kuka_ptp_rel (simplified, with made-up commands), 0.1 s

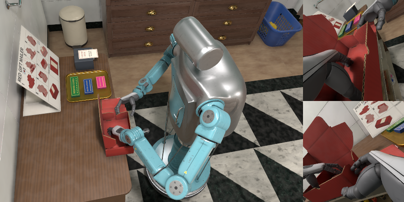R joints -7 39 -33 120 141 3 -34, 382 -71 36, 21 97 -16, 98 -22 -3, 50, tips 15 14 124, 21 79 125, 4 79 125. L joints 50 39 -62 117 47 -61 10, 437 69 15, 3 -2 -100, -55 83 -4, 96, tips 15 13 123, 22 -106 124, 4 -107 125. Torso joints 261. Base. Camera 534 763 1234, -20 -59 -78, -97 22 8

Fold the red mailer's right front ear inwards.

R: PTP_REL {A1 1.22, A2 -0.35, A3 -1.83, A4 -0.44, A5 -0.34, A6 -0.42, A7 -0.03}
R: GRIP(51.0)
R: SET_index({index_x 0.0, index_y 1.0, index_z 1.0})
L: GRIP(90.1)
L: SET_middle({middle_x 0.1, middle_y 1.1, middle_z 0.0})
